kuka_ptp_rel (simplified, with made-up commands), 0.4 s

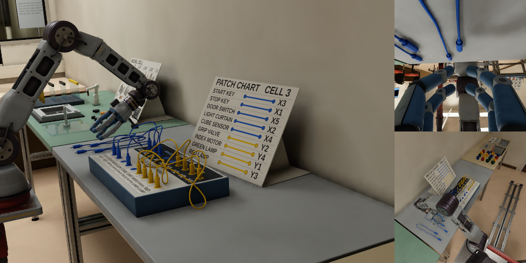R joints -4 32 100 3 105 94, 671 35 77, -84 0 -55, -1 -100 1, 19, tips 19 -17 147, 18 17 146, -18 17 147, -18 -17 147. Torso joints 195. Base. Camera 219 -1824 510, 41 88 -23, 90 -43 -6

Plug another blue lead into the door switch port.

PTP_REL {A1 0.10, A2 1.59, A3 1.03, A4 -0.12, A5 -2.61, A6 -0.22}
GRIP(19.1)
